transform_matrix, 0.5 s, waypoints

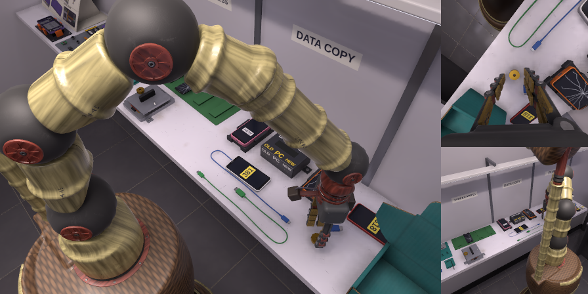R 422 -322 951, -1 0 -100, 73 68 0, 46. Camera 9 -447 1723, 43 49 -75, 71 -70 -5
matrix: -0.682 0.731 -0.009 0.422 0.731 0.682 0.003 -0.322 0.008 -0.005 -1.000 0.951; gripper: 0.046

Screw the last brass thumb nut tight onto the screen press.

matrix: -0.672 0.740 -0.006 0.425 0.740 0.672 0.002 -0.325 0.005 -0.003 -1.000 0.925; gripper: 0.042
